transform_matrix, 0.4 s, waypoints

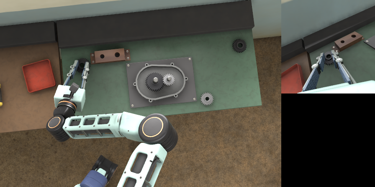R 409 414 33, 74 35 -58, 43 -90 0, 27. Camera 370 102 1427, 6 5 -100, 58 -82 -1
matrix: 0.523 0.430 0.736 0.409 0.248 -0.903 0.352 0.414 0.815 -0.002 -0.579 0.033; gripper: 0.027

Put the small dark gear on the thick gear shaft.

matrix: 0.523 0.435 0.733 0.412 0.252 -0.901 0.355 0.406 0.815 -0.001 -0.580 0.085; gripper: 0.000
